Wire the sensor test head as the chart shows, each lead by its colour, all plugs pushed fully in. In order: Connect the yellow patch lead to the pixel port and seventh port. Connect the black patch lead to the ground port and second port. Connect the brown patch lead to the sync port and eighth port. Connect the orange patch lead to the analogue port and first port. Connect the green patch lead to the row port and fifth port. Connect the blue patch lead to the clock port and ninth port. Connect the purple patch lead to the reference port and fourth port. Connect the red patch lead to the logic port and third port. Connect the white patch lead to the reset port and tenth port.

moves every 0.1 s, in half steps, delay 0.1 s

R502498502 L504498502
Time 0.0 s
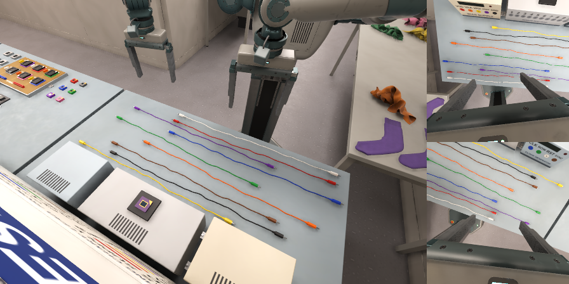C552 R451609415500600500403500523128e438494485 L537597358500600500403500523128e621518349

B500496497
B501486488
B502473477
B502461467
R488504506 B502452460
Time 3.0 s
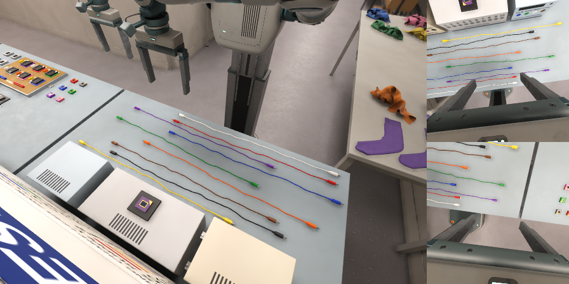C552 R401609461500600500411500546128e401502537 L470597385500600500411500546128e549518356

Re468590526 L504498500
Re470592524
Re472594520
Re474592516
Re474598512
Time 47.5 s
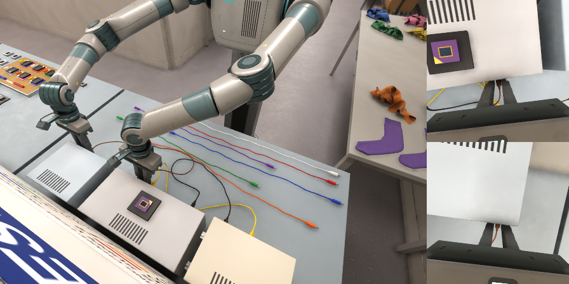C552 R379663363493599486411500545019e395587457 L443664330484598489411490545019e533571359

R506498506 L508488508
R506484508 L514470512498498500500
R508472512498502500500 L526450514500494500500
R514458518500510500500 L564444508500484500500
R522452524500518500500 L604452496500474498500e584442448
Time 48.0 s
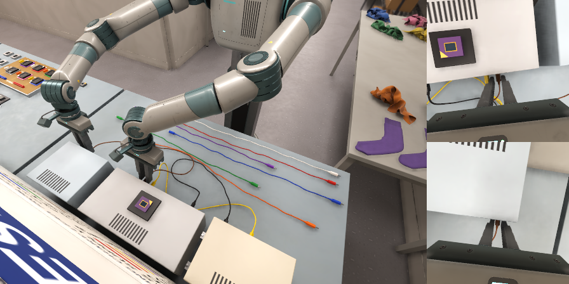C552 R379661365492599485411500546020e393587460 L446659333484598488411490544019e536567357

R538456528500528500500 L640472480500466498500e606446442
R552468532500536500500 L658488468500460498500e614456446
R562484534500542500500 L668498462500456496500e620470452
R566498532500544500500 L668502462502454496500
R564504530502544500500 L670506462502452496500
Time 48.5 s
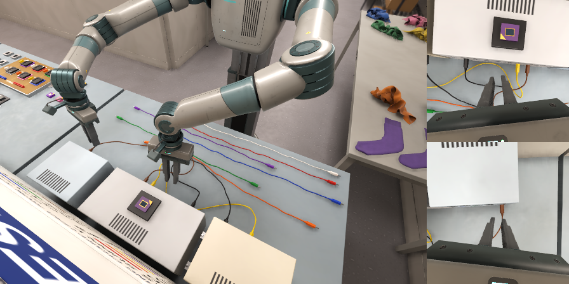C552 R388654371489598486423500564020e391585465 L474654328488598483402492520019e558555345

R564504528500546500500 L668504460502450496500
R564504528500546500500 L670506460500448496500
R564506528500546500500 L670506460500448496500
R562506528500544500500 L668504462502446496500e614490492
R560504526500544498500 L668504460502446496500e612490496
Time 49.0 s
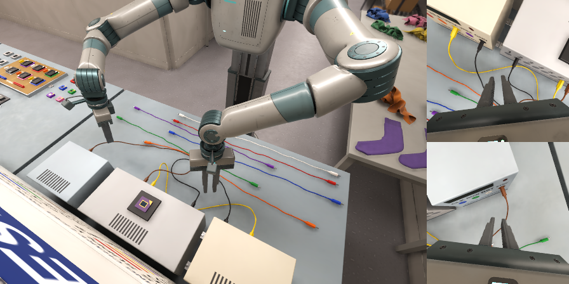C552 R400656376485598491448500585020e392588466 L507656319496598481401493485019e584553340

R560506528502544498500e514524486 L666504460502446496500
R558504526500546500500e516524484 L668504462502446496500
R560508528500546500500e518534484 L668508462502448496500
R560508528500546500500 L666504460502448496500
R560514530500544500500 L666504460502450496500e600500520
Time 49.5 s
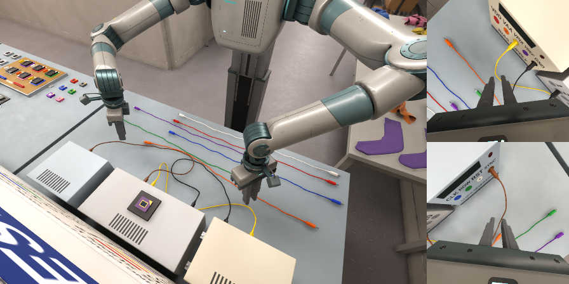C552 R412657381483598496477500597020e394593465 L541657311505598483414496449019e609551340

R560520528500544500500 L666504462502450496500e598502524
R560528528500544500500 L666506462502452496500e596504528
R556532528500544500500 L664510462502454496500e590510530
R552536526500538500500 L658528464502458498500e578520528
R544538524500534500500 L644544468502462498500e560526524
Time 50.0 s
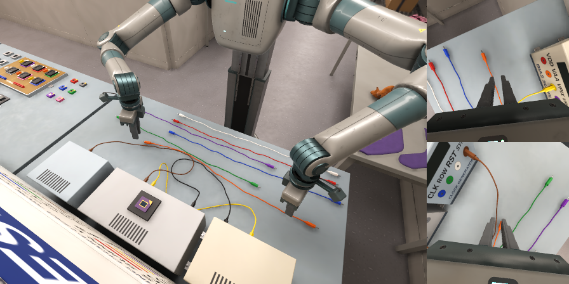C552 R424663387482598501508500600020e398600463 L574659303512598488436499423019e631552346

R534536520500526498500 L614556476502470498500
R526532516500518498500 L582554484500478498500
R514520512 L548538492
R506510508500504500500
hold
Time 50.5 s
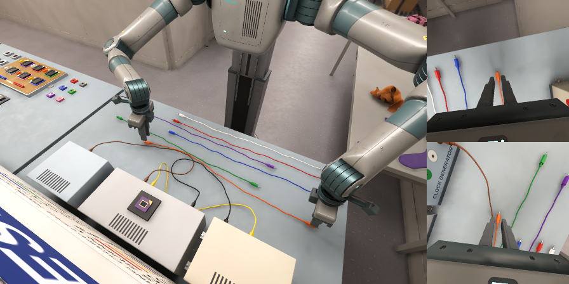C552 R430669390483599504523500597020e401606463 L594669298515599492451500413019e640557350

hold
hold
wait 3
R498500504 L496496504
R496500504 L494496506
hold
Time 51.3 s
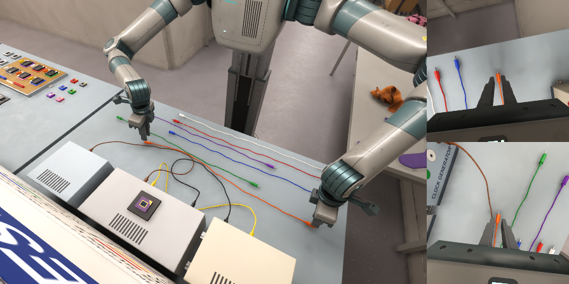C552 R430669390483599504523500597020e401606463 L594669298515598491451500413019e640557350

hold
hold
hold
R500516502498500492500 L500516502
R500532502496500484500 L500534502500498500500
R500546502494502478500 L498550502
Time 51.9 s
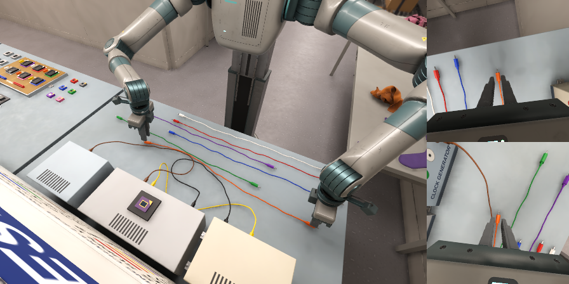C552 R430671390485599503523500597020e401606464 L594670298515598491451500413019e640557350

R502548502494502476500 L498550500500498500500
R502540502494502480500 L498542502500498500500
R500530502496500484500 L500530502
R500516502 L500516502
L500506502
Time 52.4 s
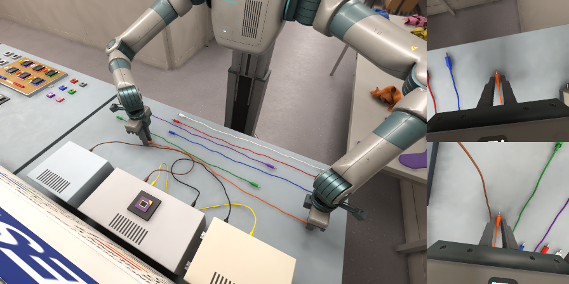C552 R430679390499600501524500597020e401609470 L593680298515598492452500412019e636563348

hold
hold
R500500502500500500481 L498498502500500500481
hold
hold
hold
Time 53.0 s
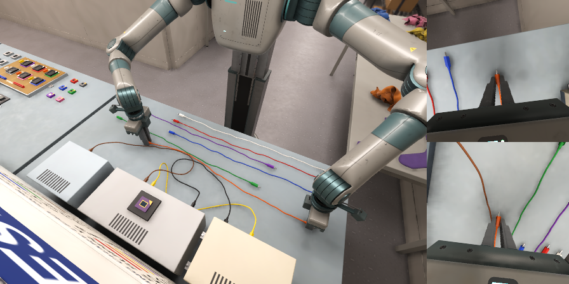C552 R430680390500600500524500597013e401610470 L593680298515598492452500412012e636563348

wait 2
R506472498498496500500 L496480502500506500500
R514444490496490500500 L490460502500514500500
R532410470492478502500 L482436500500528500500e506464500
R552394452490466502500 L476426500500542500500
R578402426488456502500 L464424498500554500500
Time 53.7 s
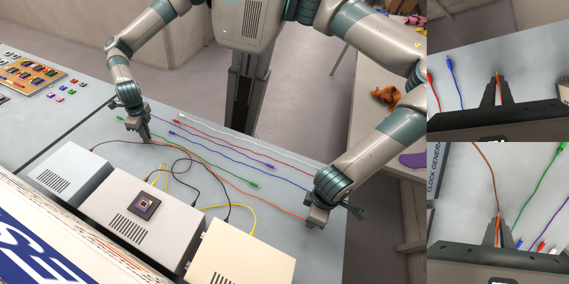C552 R433671387500600497517503599013e400607469 L591674298514598490444500417012e637561349

R598424406486450500500 L456430498500562500500
R614454390484444498500 L446438496500566500500
R620474384482442498500 L440448494500568500500
R622484382480438496500 L434460494500568500500
R622488384480438494500 L430468494500566500500e466484486
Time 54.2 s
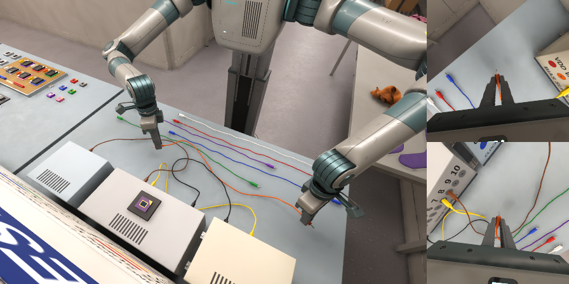C552 R454659367503599488480512597013e406603450 L582661297509598485414500449012e638554349

R622488382480436492500 L428476496500566500500
R624490382482436490500e584496410 L426482496500566500500
R624490382482436490500e590494410 L424486494500566500500
R624490382484438488500e598490410 L422488492500566502500
R622490382484442488500 L420492488500568502500
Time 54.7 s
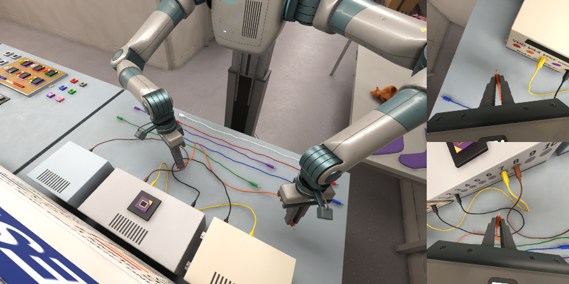C552 R479657343516597481441525577013e422602430 L567658295502599483400500494012e632551346

R618490382486444486500 L420496484500566502500
R598500386488452488500 L428506476498560500500
R574512390490458488500 L438514468498554500500
R544524402492468490500 L450522462498544500500
R514532418494478494500 L462528460500530500500
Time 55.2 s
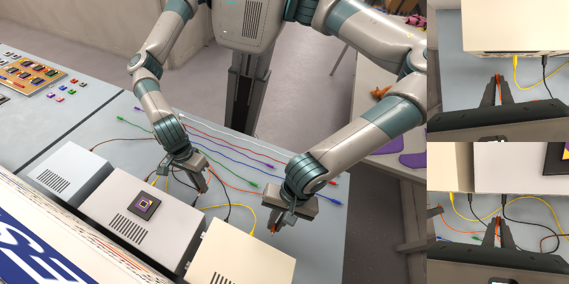C552 R500658319531593483421536549013e445596412 L553659290494599484407500536012e622553343

R494532442494488496500 L474524468500516500500
L484514480
hold
L498498500498502500500
R496498504
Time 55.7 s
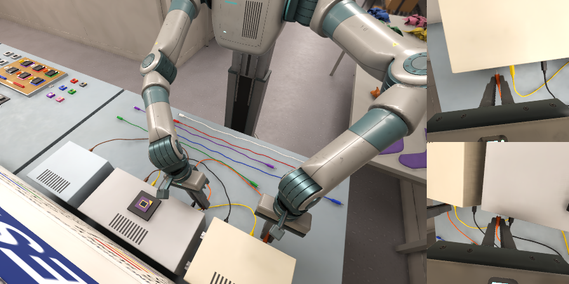C552 R500662309535592483418539542013e459592405 L548663284492599485411500545012e615558341

hold
hold
hold
hold
R498496508
